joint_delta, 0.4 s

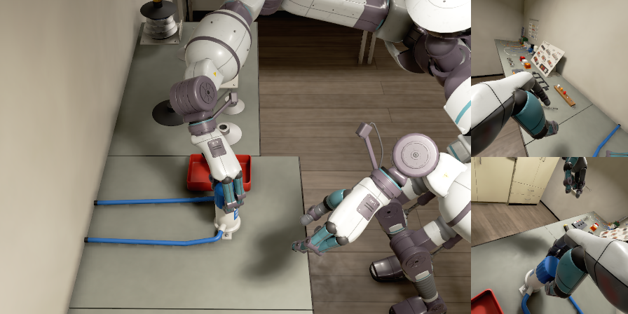R joints 144 14 -108 77 -39 57 125, 754 178 113, -1 1 -100, -23 97 1, 50, tips 10 23 152, 32 93 155, 6 92 155. L joints 93 91 -35 135 57 -80 120, 645 426 248, 61 -33 -72, -49 -87 0, 27, tips 21 -26 153, 22 -91 155, 9 -54 93. Torso joints 293. Camera 898 1057 1114, -13 -70 -70, -98 20 -1

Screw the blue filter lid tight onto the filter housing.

R508502498502500496511510t504492501i499507500m500507500 L500500500500500500500499t500500500i500500500m500500500
